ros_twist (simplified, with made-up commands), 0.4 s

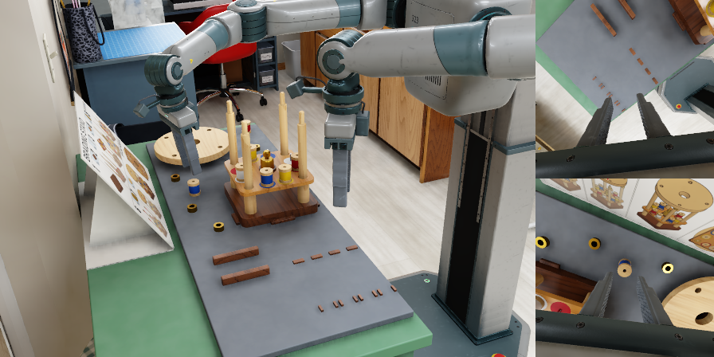R 728 -87 96, -14 -4 -99, 24 -97 0, 44. L 525 367 213, 0 0 -100, -51 -86 0, 45. Base. Camera 916 1204 749, -25 -84 -48, -95 31 -5

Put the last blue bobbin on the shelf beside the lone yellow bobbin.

right_twist: {linear: {x: 0.001, y: -0.001, z: -0.008}, angular: {x: 0.00, y: 0.00, z: 0.00}}
right_gripper: {position: 0.044}
left_twist: {linear: {x: -0.001, y: 0.000, z: 0.000}, angular: {x: 0.00, y: 0.00, z: 0.00}}
left_gripper: {position: 0.045}
cmd_vel: {linear: {x: 0.000, y: 0.000}, angular: {z: 0.000}}
